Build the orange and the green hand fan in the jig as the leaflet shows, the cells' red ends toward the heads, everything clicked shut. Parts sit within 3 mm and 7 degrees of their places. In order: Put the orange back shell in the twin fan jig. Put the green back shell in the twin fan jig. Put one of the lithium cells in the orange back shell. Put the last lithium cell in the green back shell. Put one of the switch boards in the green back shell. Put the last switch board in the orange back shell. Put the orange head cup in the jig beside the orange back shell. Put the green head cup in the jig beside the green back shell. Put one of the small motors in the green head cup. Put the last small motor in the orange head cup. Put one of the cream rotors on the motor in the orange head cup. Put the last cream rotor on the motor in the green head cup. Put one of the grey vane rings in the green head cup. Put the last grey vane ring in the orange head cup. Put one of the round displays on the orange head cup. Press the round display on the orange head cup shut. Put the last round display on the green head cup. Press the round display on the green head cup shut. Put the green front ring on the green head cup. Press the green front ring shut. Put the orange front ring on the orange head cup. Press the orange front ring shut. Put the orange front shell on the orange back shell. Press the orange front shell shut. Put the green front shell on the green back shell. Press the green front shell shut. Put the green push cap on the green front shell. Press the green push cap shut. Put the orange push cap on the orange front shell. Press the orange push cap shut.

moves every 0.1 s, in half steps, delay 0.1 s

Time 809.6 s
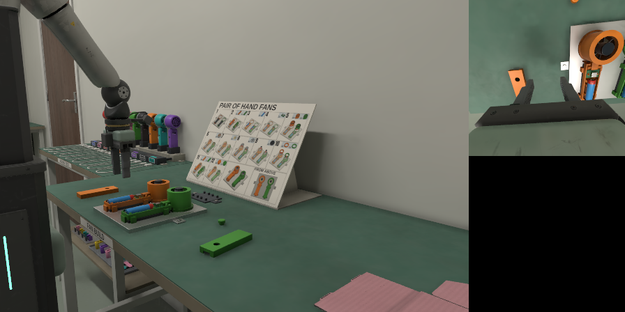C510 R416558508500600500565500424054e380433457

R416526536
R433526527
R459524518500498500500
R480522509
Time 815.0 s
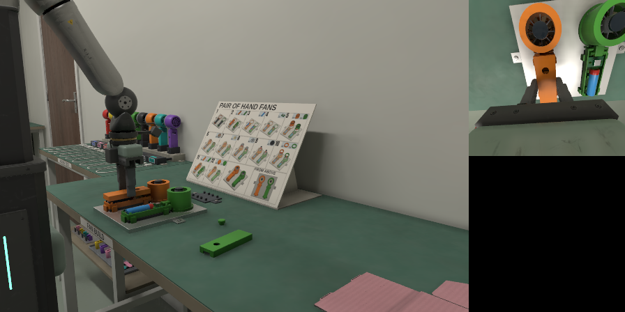C510 R430563479500600500565500424037e384432450

R500508500
R500508500
hold
hold
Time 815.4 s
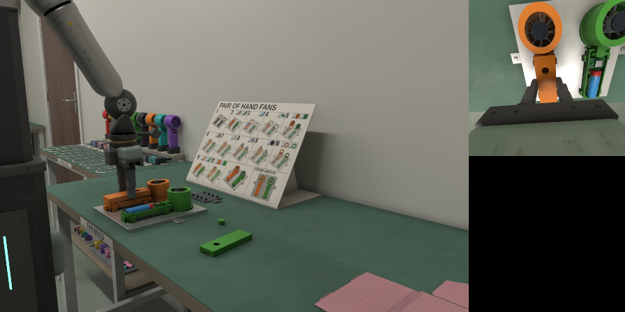C510 R430564479501600501566500424037e385432451

hold
hold
R498502500
R498498500
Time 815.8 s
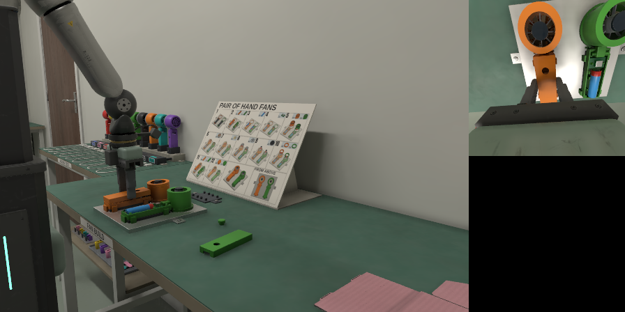C510 R430564479501600501566500424037e385432451

R500498500
hold
R502502500
hold
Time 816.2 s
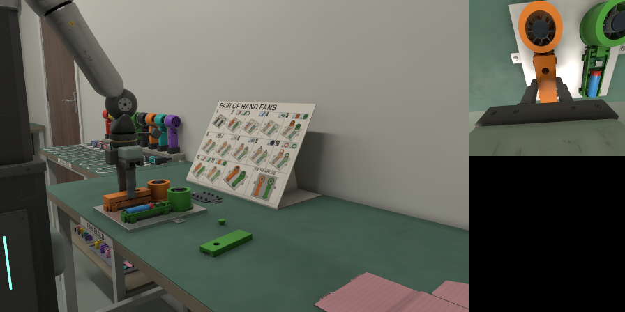C510 R430564479500600500565500424037e385432451

R500504500
hold
R500502500
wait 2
R500502500500500500510
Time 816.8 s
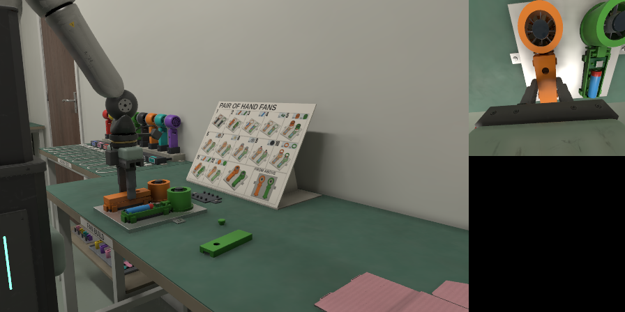C510 R430565479500600500566500424037e385432451

hold
hold
hold
R500494500
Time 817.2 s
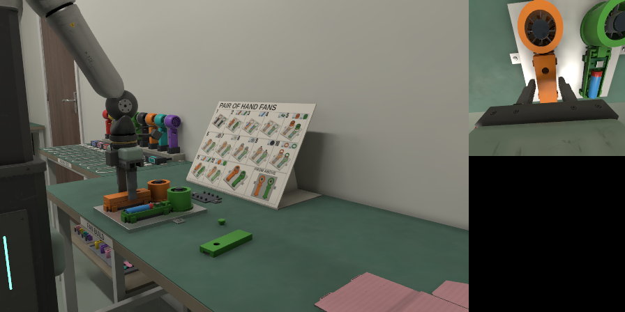C510 R430565479500600500566500424047e385433452

R500484500
R500480500
R498484500
R498492500
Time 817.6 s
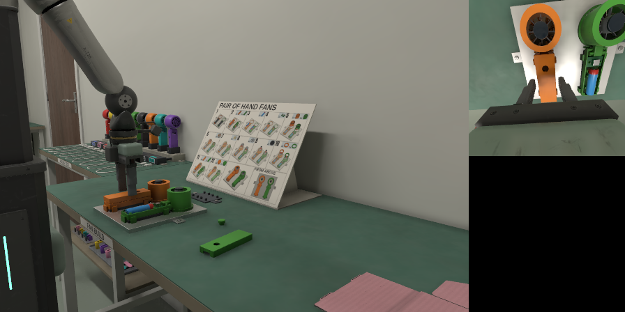C510 R430562479500600500565500424047e384432449

hold
R500500500
R500500500500500500460
R500500500500500500460
R500500500500500500465
